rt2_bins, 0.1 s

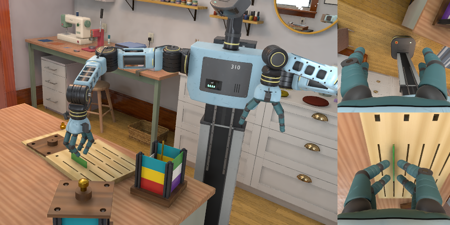R 463 -460 74, 0 0 -100, -90 44 0, 14, tips 19 -15 130, 19 15 131, -19 15 131, -19 -15 131. L 370 168 277, 0 0 -100, 0 -100 0, 112, tips 19 66 131, 19 -66 131, -19 -66 131, -19 66 131. Base. Camera 1513 147 712, -90 -24 -36, -28 96 8

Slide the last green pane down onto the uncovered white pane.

0 128 128 124 128 128 128 224 128 128 128 128 128 128 128 128 128 128 128 128 128 128 128 128 128 128 0 128 128 128 128 128 128 128 128 128 128 128 128 128 128 128
